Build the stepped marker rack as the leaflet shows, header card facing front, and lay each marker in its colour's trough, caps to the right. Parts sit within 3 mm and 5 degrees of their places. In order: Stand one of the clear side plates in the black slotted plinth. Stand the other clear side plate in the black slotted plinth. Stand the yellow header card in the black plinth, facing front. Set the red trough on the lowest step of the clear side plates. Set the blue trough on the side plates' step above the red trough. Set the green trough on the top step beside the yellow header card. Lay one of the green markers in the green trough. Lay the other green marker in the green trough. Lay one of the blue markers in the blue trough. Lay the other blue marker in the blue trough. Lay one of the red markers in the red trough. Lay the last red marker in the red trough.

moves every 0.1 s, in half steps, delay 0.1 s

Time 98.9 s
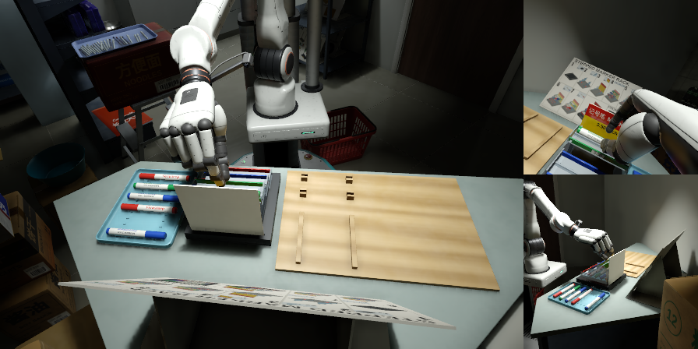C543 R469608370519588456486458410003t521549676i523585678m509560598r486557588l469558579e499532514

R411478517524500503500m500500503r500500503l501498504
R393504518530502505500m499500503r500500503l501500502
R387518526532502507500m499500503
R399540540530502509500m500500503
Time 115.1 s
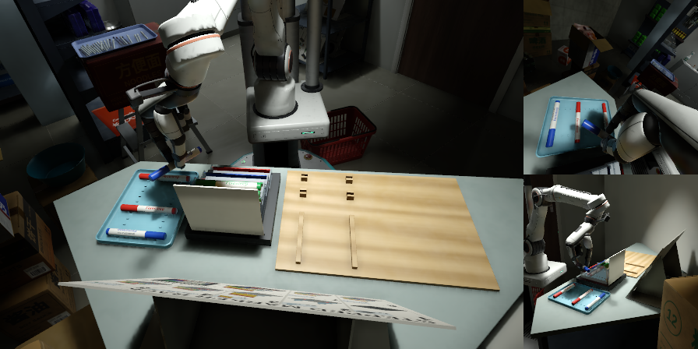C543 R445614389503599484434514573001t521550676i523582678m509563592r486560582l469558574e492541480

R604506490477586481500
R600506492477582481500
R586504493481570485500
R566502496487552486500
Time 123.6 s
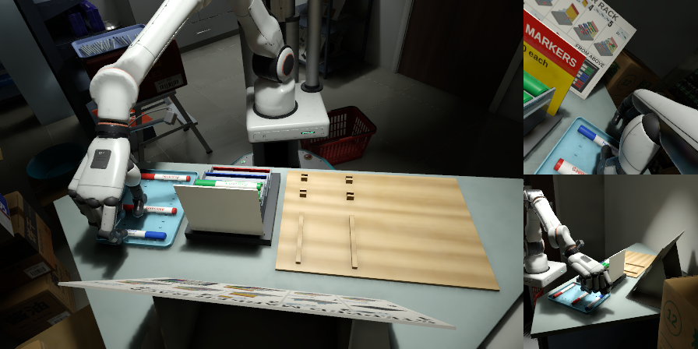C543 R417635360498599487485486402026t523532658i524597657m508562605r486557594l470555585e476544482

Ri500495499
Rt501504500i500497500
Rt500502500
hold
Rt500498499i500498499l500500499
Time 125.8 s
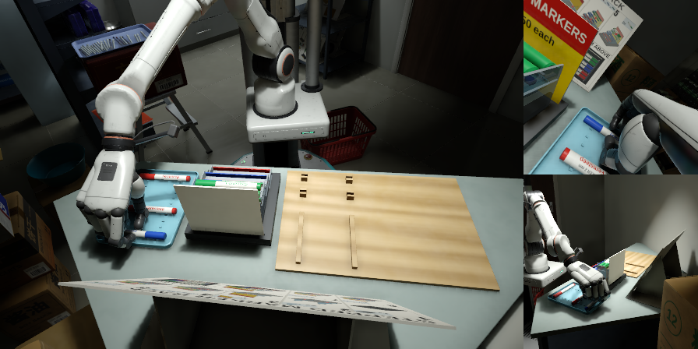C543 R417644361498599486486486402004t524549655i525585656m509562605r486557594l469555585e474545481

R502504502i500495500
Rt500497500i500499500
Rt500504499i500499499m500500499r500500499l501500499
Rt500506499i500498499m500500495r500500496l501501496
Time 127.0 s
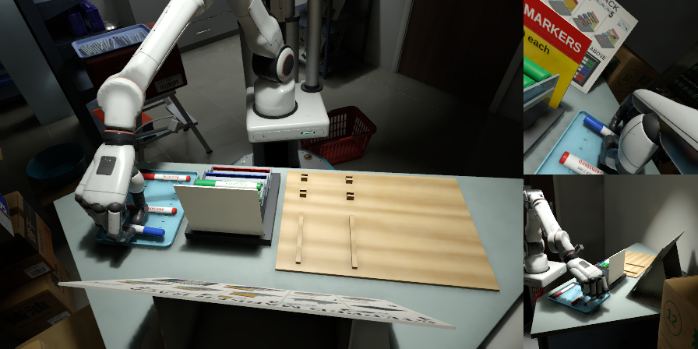C543 R417639363497599487479486403001t525549655i526581656m509562595r486558585l470558577e476543483

R511482524502534498500
R511482522504534498500
R509484522504532500500i501496498m500501499r500502499l500500499
R509484522502532500500
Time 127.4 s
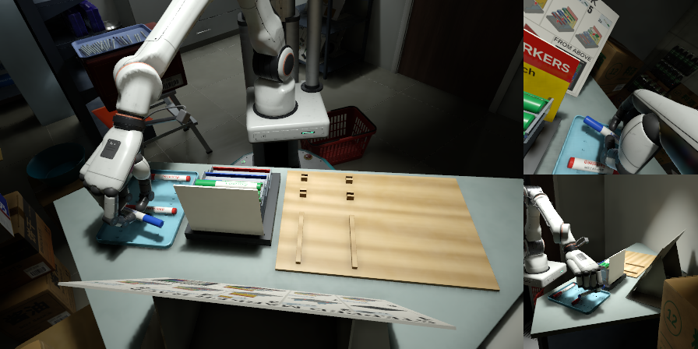C543 R419634367497599488456488411002t524549655i526581656m509563592r486559582l469558575e482539489

R509484524504532498500
R509484524504534498500
R509482526504538500500
R513480532506548498500
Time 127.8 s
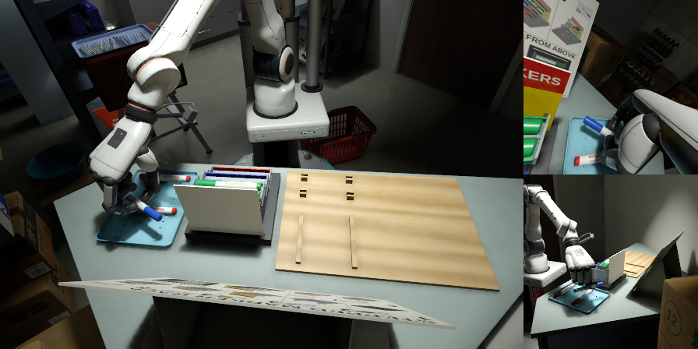C543 R421631372497599490435490425002t524549655i526581656m509564591r486560581l469558574e487537493

R513474538506558498500
R514470542506566498500
R516466545506572496500
R518466549508578496500
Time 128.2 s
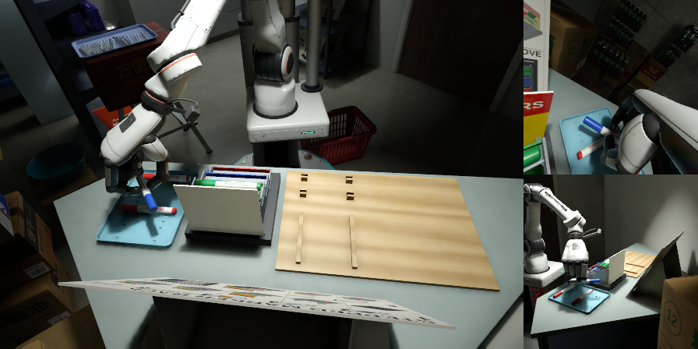C543 R423626380497600493409494458002t524549655i526581656m509564591r486560581l469558574e491536495

R524468547508582494500
R534472541506584490500
R547478534500586488500
R573488519491592484500
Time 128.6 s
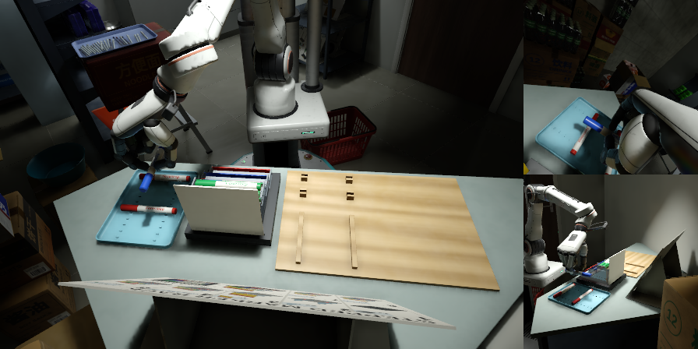C543 R429619390499600495402500518002t524549655i526581656m509564591r486560581l469558574e492537489

R594498505485596481500
R608506494481598479500
R612506490479594479500
R612506490477590481500
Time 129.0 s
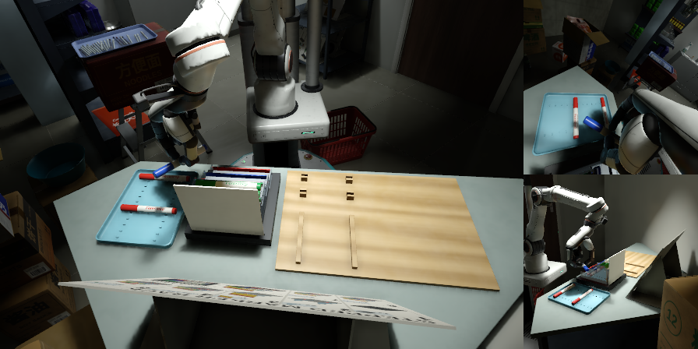C543 R448618391503598480439518577002t524549655i526581656m509564591r486560581l469558574e493540481

R604506492477584481500
R588504495481570483500
R568500495485554485500
R542500498490532488500
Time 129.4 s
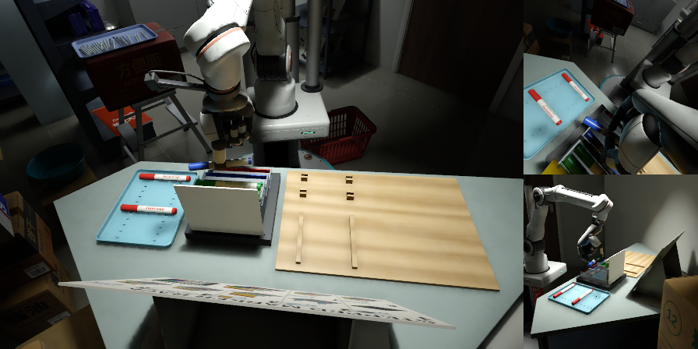C543 R469619387495593463497537593002t524549655i526581656m509564591r486560581l469558574e495540481

R520498501496512492500
R506498502498502494500
hold
hold
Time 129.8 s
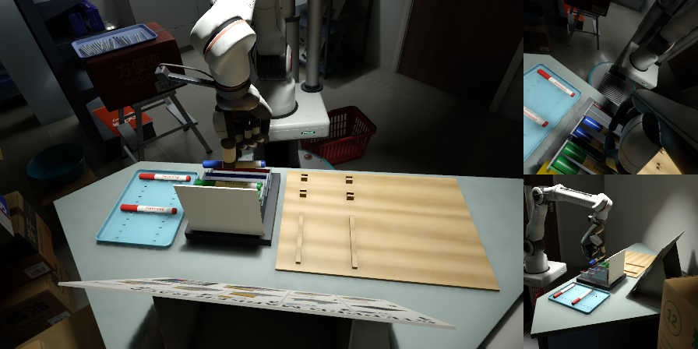C543 R475619386494591460513541590002t524549655i526581656m509564591r486560581l469558574e496540483

hold
R502508498500504502500
R502518494500508504500
R502522492500506504500
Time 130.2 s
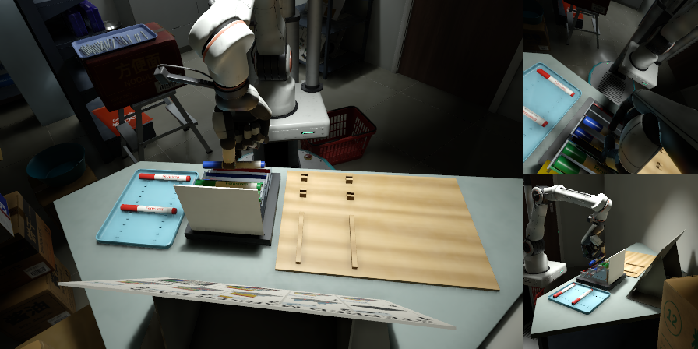C543 R475620386493591460514541590002t524549655i526581656m509564591r486560581l469558574e496540482

R500516494
R498512496
R498506498
hold
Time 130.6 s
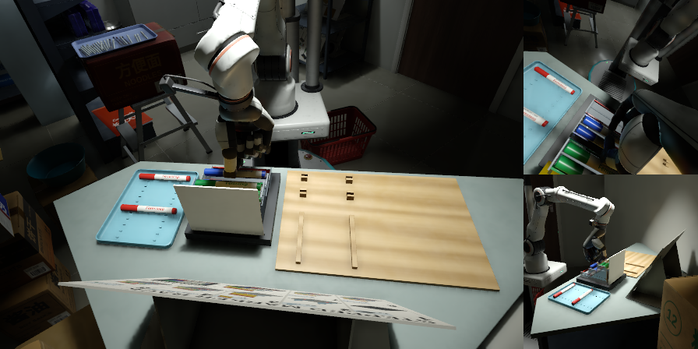C543 R475624384491591460516541590002t524549655i526581656m509564591r486560581l469558574e496541480

R500498502
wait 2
Rt501503499i500497499
Rt500501500i500499500
Rt500499500i500501500
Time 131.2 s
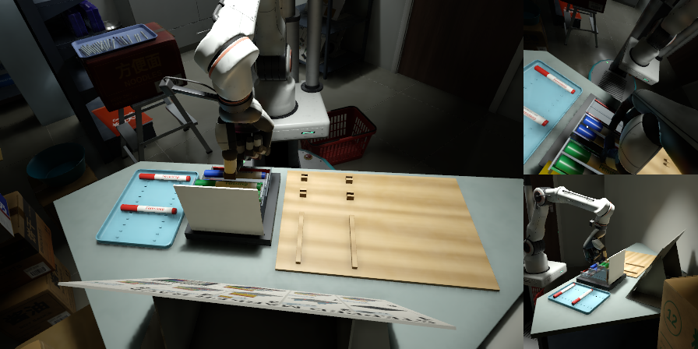C543 R475625384491591460516541590002t524549655i526581656m509564591r486560581l469558574e496541480

Rt500498500i500502500
Rt500497500i500503500
Rt500499500i500503500m500499504r500499503l500499502
R498492506500498500500m500499508r500500505l501497504
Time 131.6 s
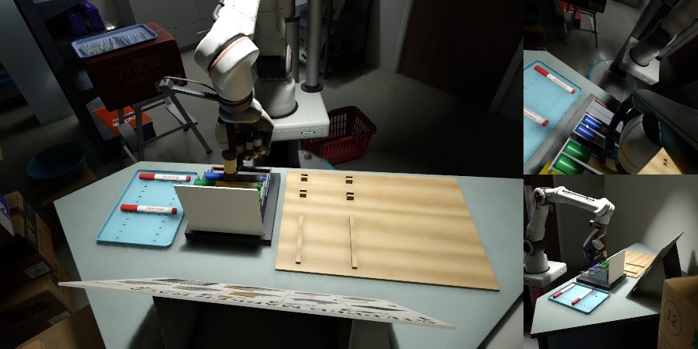C543 R475625384491591460516541590005t524547655i526583657m509564591r486560581l469558574e496541480

R497462518502492502500t500501500i499501500m500500509r500500506l502496505
R489436528506484502500m500500508r500500505l501499507
R467446523514460505500m500498505l500500505
R440476512520434509500m500499504r500500503l500501504
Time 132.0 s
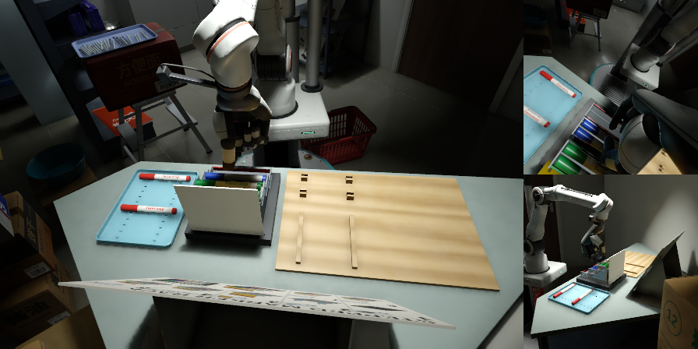C543 R474617388493592461509539591005t524548655i525585657m509563601r486560588l470555579e496539483

R424492505526420513500r500500503l501500503
R420490505529414515500m500501502r500499502l501500502
R422490505529412515500r500499502
R422490505527410515500r500499501
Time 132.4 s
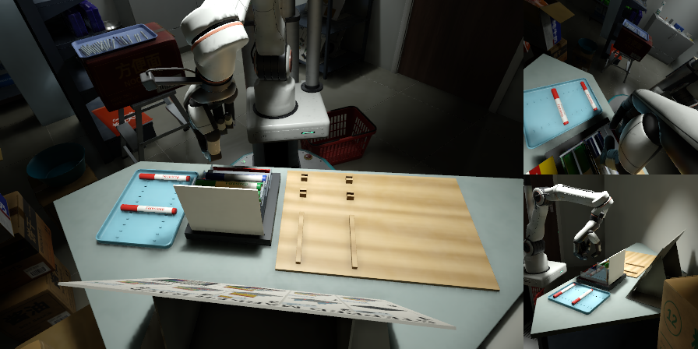C543 R459614390504597477454522586004t524548655i525585657m509562604r486559591l470555584e495541480

R426494501521408515500r500499501
R432500497512406512500r500499501
R444504494502412506500r500499501
R454506490494418502500
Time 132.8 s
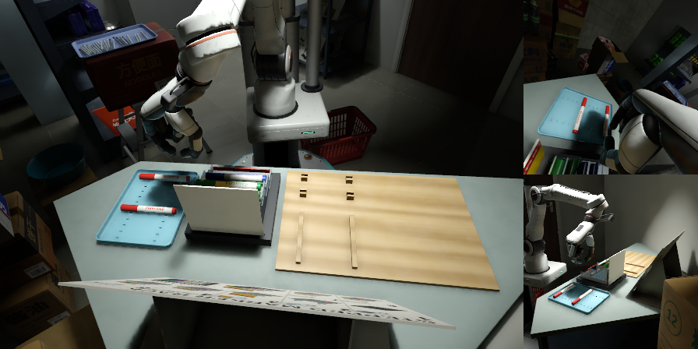C543 R443613391505600496407506537005t524548655i525585657m509562605r486558593l470555584e494538486

R462510487488420498500
R463512485486420495500
R465512485486428493500
R469508485486438495500
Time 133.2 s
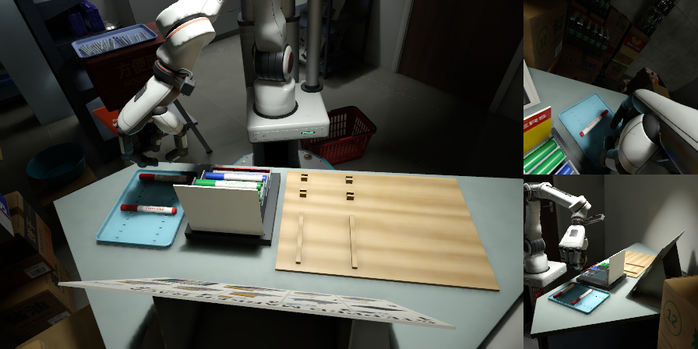C543 R434616388510599497403509475005t524548655i525585657m509562605r486558593l470555584e494534499

R474508487486444495500
R476506489486450495500
R476508489488454496500
R476506489490456496500
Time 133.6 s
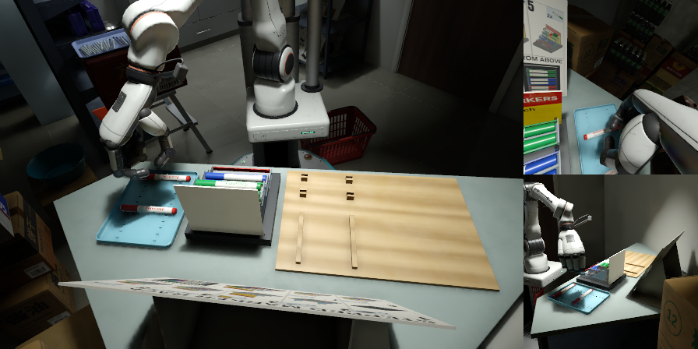C543 R429618385517599496424510436005t524548655i525585657m509562605r486558593l470555584e491534501

R478506489490456494500
R478508489490452492500
R476508487490450492500
R473508485490450492500
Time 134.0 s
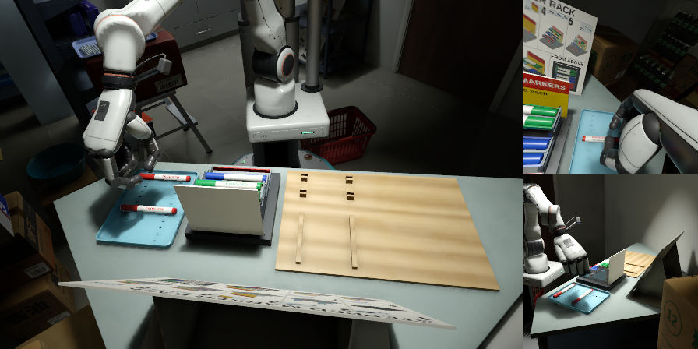C543 R424620382522598498456508410005t524548655i525585657m509562605r486558593l470555584e481538494

R476510487490450492500
R484506491492464494500
hold
hold
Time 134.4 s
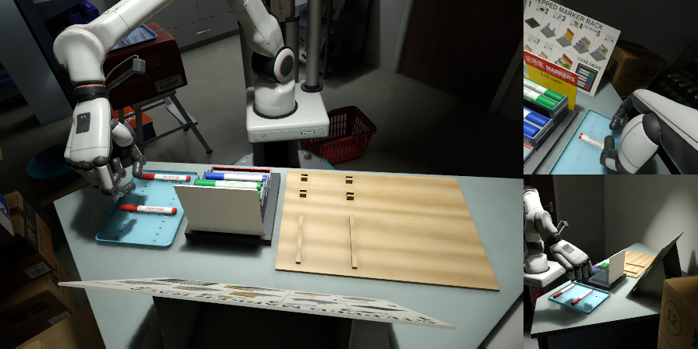C543 R419622379525597500486504401005t524548655i525585657m509562605r486558593l470555584e472543487

hold
hold
hold
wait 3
Ri500501501
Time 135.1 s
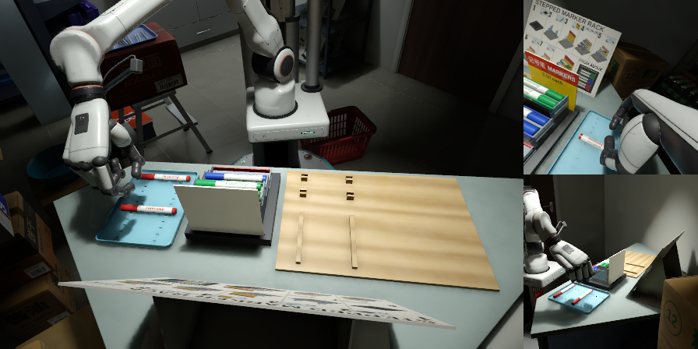C543 R419622379526597500485504401005t524548655i525585657m509562605r486558593l470555584e472543488

Rt500492509i498511512
R502500502t500476520i496533521
Rt501450521i495547518
R502498500t500452512i499548506
Rt498464501i501529499
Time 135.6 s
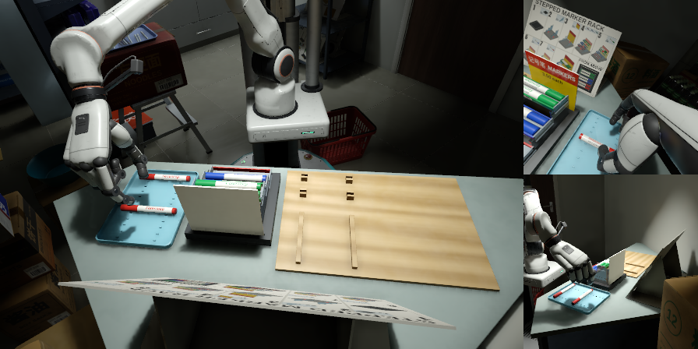C543 R419622379526597500485504401046t524523675i521618678m509562605r486558593l470555584e472543488

Rt497484498i501514498
Rt497491498
Rt499496499
R502502502t500508501i500497501
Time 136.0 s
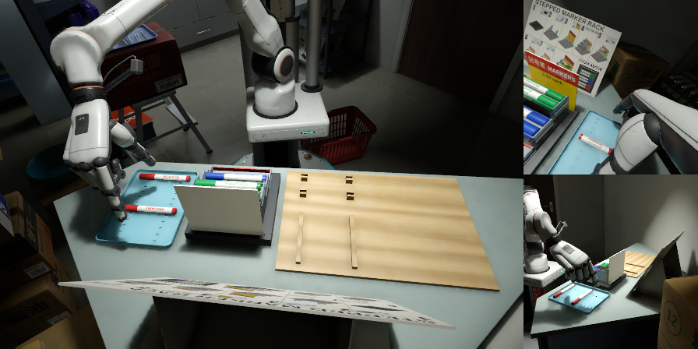C543 R419622379526597500485504401098t521486676i521647677m509562605r486558593l470555584e472543487

R502512502t500515501i500492501
R502522502t500515501i500488501
R500526502t500511500i500490500
R500524502t500511500i500494499
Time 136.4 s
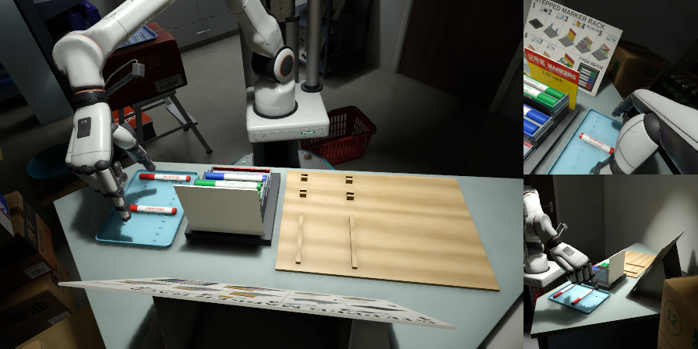C543 R420625379526597500485504401080t522499677i521637679m509562605r486558593l470555584e472543487

R502524502t500512500i500493499
R502520502t500512500i500489500
Rt500511500i500489500
R500500502t500509500i500489500
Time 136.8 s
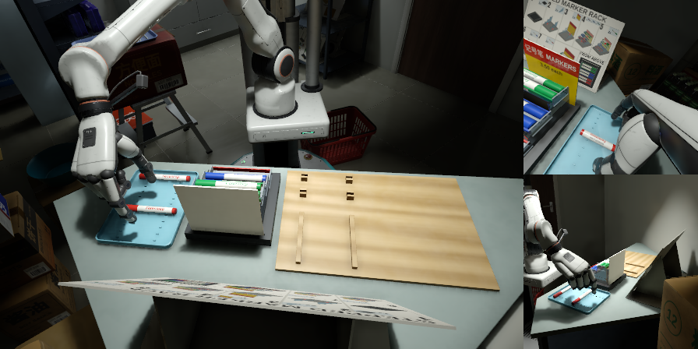C543 R420631379526597500485504401061t522512677i521626678m509562605r486558593l470555584e471544486

Rt500509500i500489500
Rt500509500i500489500
Rt500509500i500488500
Rt500509500i500488500
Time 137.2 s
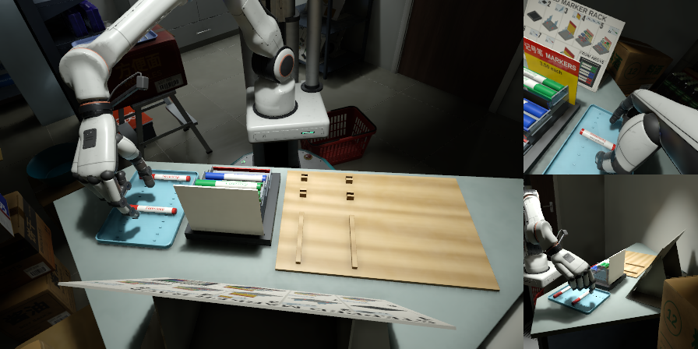C543 R419631379526597500485504401040t522525677i521611678m509562605r486558593l470555584e471544486

Rt500509500i500487500
Rt500510500i500487500
Rt500511500i500487500
Rt500511500i501488500
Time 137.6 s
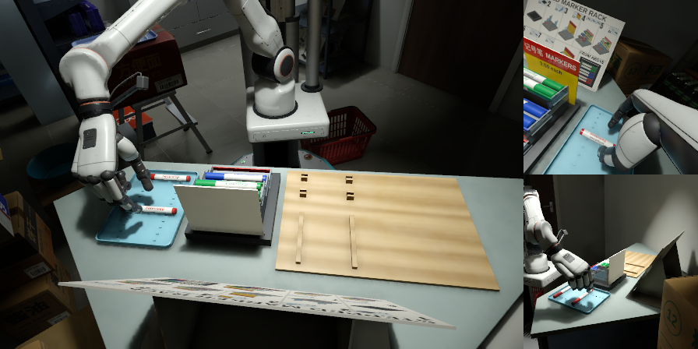C543 R419631379526597500485504401023t522535677i522597678m509562605r486558593l470555584e471544486

Rt500510500i501493500
Rt499504500i500496500
Rt500500499i500497499
Rt500501500i500499500
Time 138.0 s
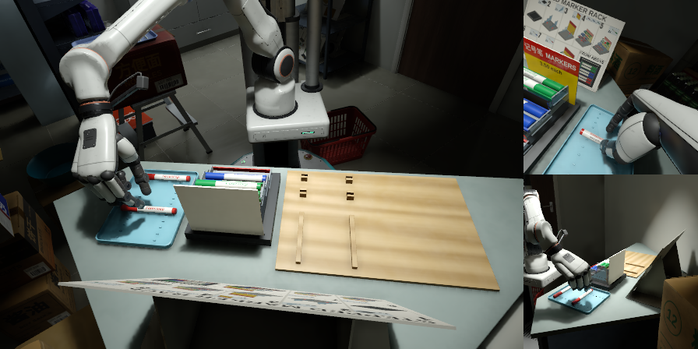C543 R419631379526597500485504401006t521547677i522586679m509562605r486558593l470555584e471544486

hold
Rt500502500i500501500
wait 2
R502522502
R504544502
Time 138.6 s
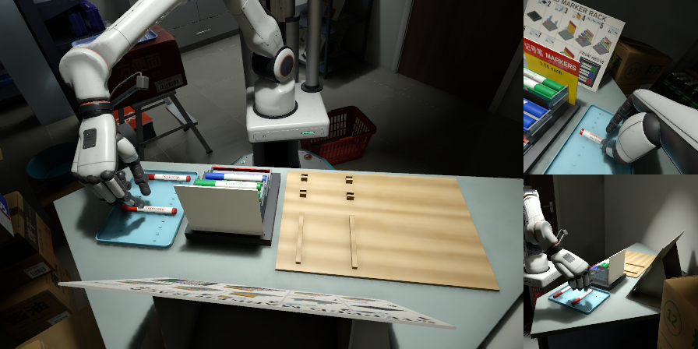C543 R419631379526597500485504401004t522548676i523585678m509562605r486558593l470555584e471544486

R504546502
R502532502
R500518502
R500504502
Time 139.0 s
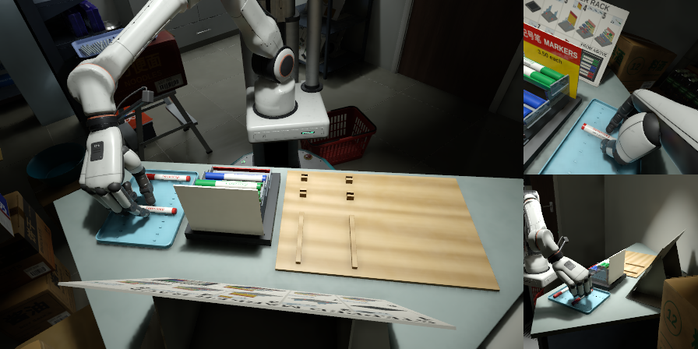C543 R420640379526597500485504401004t522548676i523585678m509562605r486558593l470555584e470545485

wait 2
Rt500502500i500499500
Rt500505500i500497500
hold
Rt500499500i500499500
Rt500504499i500497499m500500499l500500499
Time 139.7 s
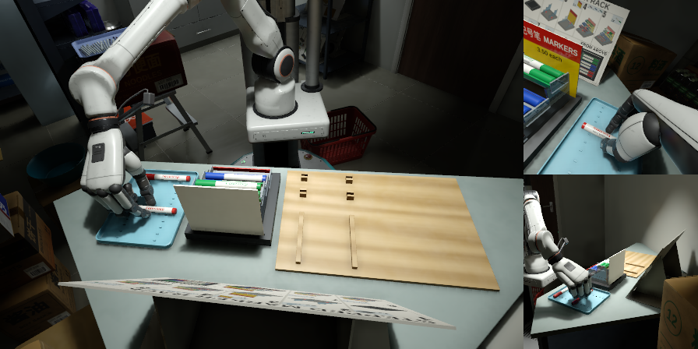C543 R420640379526597499485503401002t522549677i523583678m509562605r486558593l470555584e470545485

Rt500507498i501495498m500499495r500500496l500500496
R502494504l501500496
R507466514496500500500t500507498i501495499m500500495r500500496l501501496
R513436528492500500500m500500495r500500496l501501496
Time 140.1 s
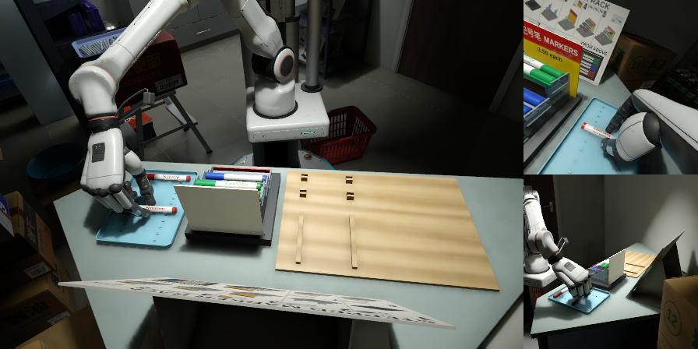C543 R420639380526597499485503401001t521550677i523583678m509562601r486557590l470555581e470545485

R528434557482500503500r500500496
R543446584474500503500i501494498m500500496r499501496l500501497
R557458592470500503500m500500496r499501496l500501497
R579464583468498503500
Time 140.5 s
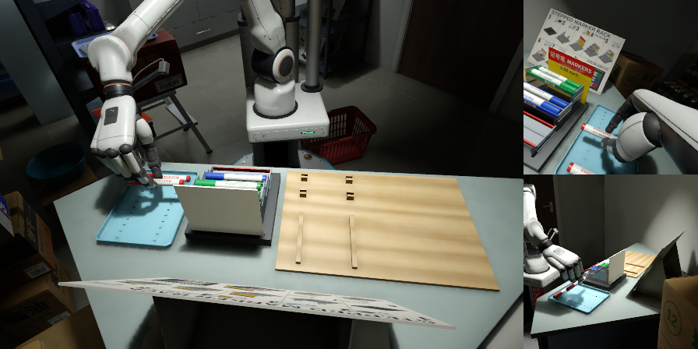C543 R427626393523596484485487402001t521551676i523583678m509562596r486558585l470557577e481537499

R600474562472498503500i500494498m500501497r500501497l500501498
R621488528478498503500
R632500499482498501500
R632504487484498499500m500500499r500502499
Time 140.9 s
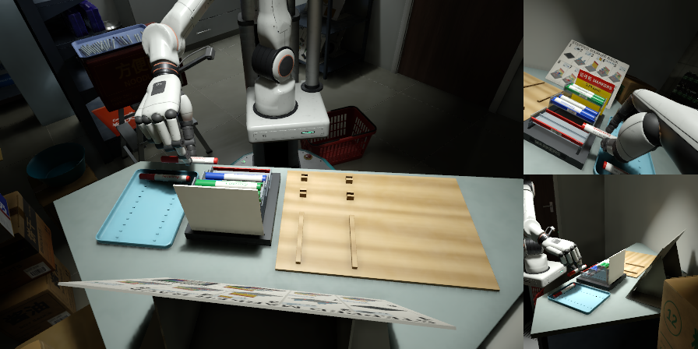C543 R454622401519591462486464408001t521551676i522583678m510563592r486559582l469558574e505532522

R616504488486498501500
R590504491490498500500
R562502494492498498500
R532500497
